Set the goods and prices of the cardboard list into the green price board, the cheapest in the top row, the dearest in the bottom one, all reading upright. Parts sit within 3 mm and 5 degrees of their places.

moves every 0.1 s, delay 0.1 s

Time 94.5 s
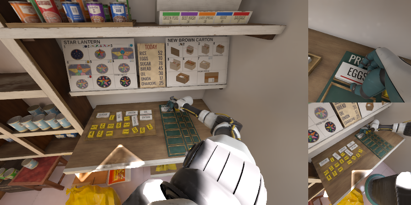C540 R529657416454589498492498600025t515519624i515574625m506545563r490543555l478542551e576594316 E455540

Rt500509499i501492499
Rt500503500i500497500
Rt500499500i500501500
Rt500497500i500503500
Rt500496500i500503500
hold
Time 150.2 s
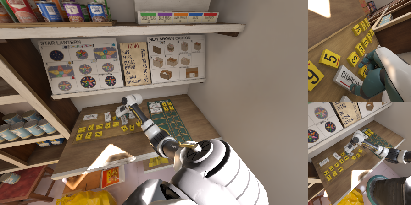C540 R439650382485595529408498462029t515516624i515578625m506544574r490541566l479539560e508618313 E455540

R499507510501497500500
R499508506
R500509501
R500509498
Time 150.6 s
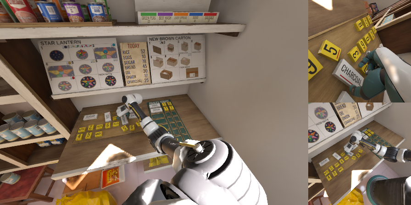C540 R439654386485594529409498459031t515515624i515579625m506544574r490541566l479539560e506615316 E455540

R500508498
R499506499
R500505499
R500503499
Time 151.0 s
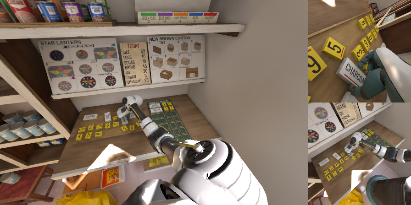C540 R439658386485594529409498459031t515515624i515579625m506544574r490541566l479539560e505615316 E455540

hold
hold
hold
Rt500505500i500495500
hold
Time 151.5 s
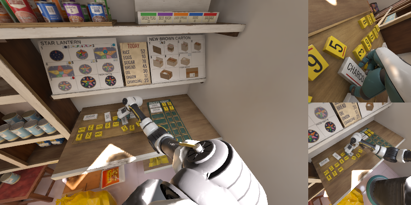C540 R439659386485594529409498459031t515515624i515579625m506544574r490541566l479539560e505615316 E455540

hold
Rt500499500i500499500
Rt500503500i500496500l500500499
Rt500508499i500492499m500500497r500500497l500500498
Rt501512498i501489498l501500497
Rm500500497r500500497
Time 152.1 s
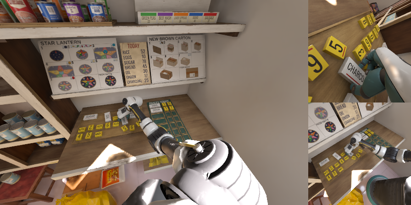C540 R439659386485594529409498459025t515519624i515574625m506544572r490541564l479539558e505615316 E455540

R500495498t501512498i501489498m500500497r500500497l501500497
R500491498m500500497r500500497
R500486499m500500497r500500497l500500498
R500483499m500500497r500500497l500500498
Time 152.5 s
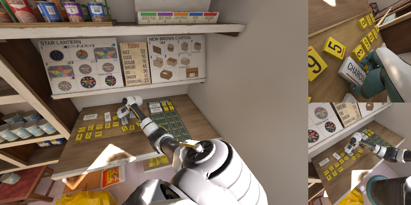C540 R439657386485594529409498459024t515519624i515573625m506544569r490541561l479539555e506615316 E455540

R504481499500503500500
R512483500500508500500m500500497r500501498l500501498
R520487501500514500500
R525490502500519500500
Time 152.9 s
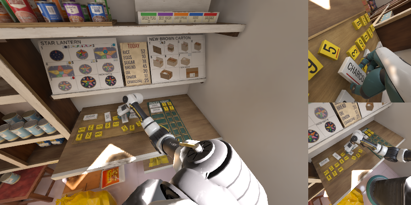C540 R442651387487594530407498464024t515519624i515573625m506544565r491541558l479540553e508616316 E455540

R527493503500521500500m500501498r499501499l500501499
R528495503500522500500
R528497503500522500500
R528499503500522500500t500512498r500501499l500501499
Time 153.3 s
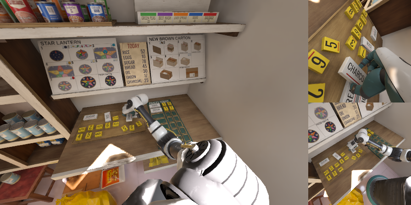C540 R452649388495595532400498491025t515519624i515573625m506545563r490542557l478541552e517621312 E455540

R527499503500522500500
R528499503500522500500
R528498503500522499500
R528498504500521499500
